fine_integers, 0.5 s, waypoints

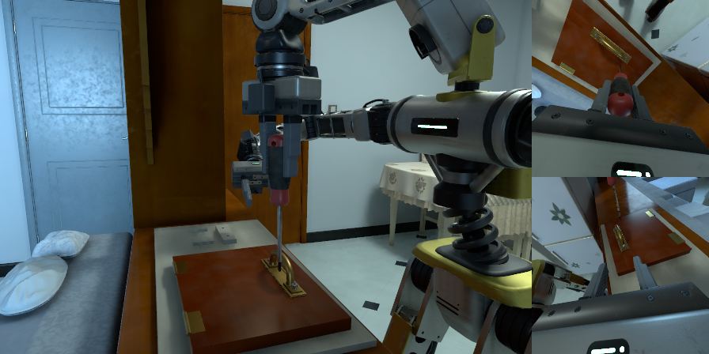R 396 -166 114, 12 90 -41, 99 -13 0, 45. L 444 78 222, 0 1 -100, -41 91 0, 33. Base. Camera 619 563 298, -30 -94 -17, -95 30 0
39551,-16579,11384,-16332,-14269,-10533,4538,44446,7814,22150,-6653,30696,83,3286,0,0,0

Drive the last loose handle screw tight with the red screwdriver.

39560,-16577,11359,-16335,-14273,-10540,4538,44107,8373,21436,-20701,23571,51,12,-10,5,0
